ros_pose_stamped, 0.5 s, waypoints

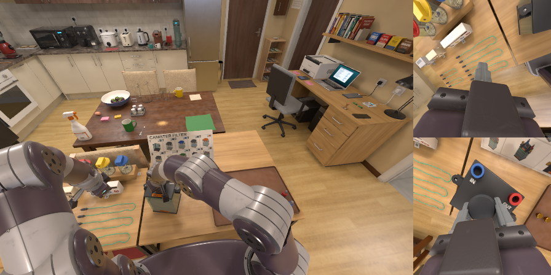R 448 166 971, 29 18 -94, 52 -85 0, 55. L 415 380 1051, 26 14 -95, -64 -71 -28, 0. Base. Camera 25 -9 1689, 71 -10 -69, -14 -99 0
right_pose: {position: {x: 0.4481, y: 0.1664, z: 0.9713}, orientation: {x: -0.949, y: -0.267, z: -0.164, w: 0.046}}
right_gripper: {position: 0.0551}
left_pose: {position: {x: 0.4150, y: 0.3799, z: 1.0513}, orientation: {x: -0.921, y: 0.360, z: -0.098, w: 0.115}}
left_gripper: {position: 0.0000}
base: {forward: 0.0000, left: 0.0000, turn_left: 0.000}

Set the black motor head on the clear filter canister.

right_pose: {position: {x: 0.4479, y: 0.1666, z: 0.9636}, orientation: {x: -0.948, y: -0.267, z: -0.165, w: 0.046}}
right_gripper: {position: 0.0452}
left_pose: {position: {x: 0.4149, y: 0.3798, z: 1.0514}, orientation: {x: -0.921, y: 0.360, z: -0.098, w: 0.115}}
base: {forward: 0.0000, left: -0.0001, turn_left: 0.000}
